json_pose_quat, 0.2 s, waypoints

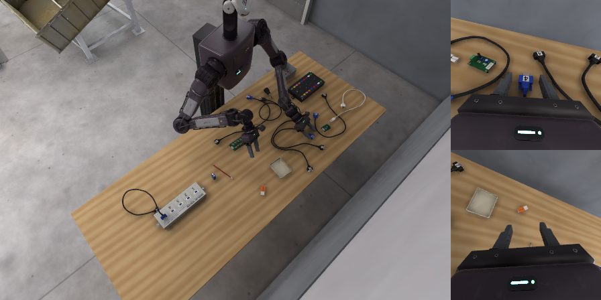R 436 -304 234, 56 -32 -77, 4 -91 41, 58. L 615 126 32, 85 0 -53, 0 -100 0, 58. Base. Camera 724 -926 1505, -29 37 -88, 81 59 -2
{"right": {"position": [0.436, -0.304, 0.234], "rotation": [0.196, 0.936, 0.081, 0.280], "gripper": 0.058}, "left": {"position": [0.615, 0.126, 0.032], "rotation": [0.001, -0.874, -0.002, -0.486], "gripper": 0.058}, "base": [0.000, 0.000, 0.000]}

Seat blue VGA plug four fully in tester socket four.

{"left": {"position": [0.618, 0.125, 0.021], "rotation": [-0.003, -0.865, 0.001, -0.501]}}
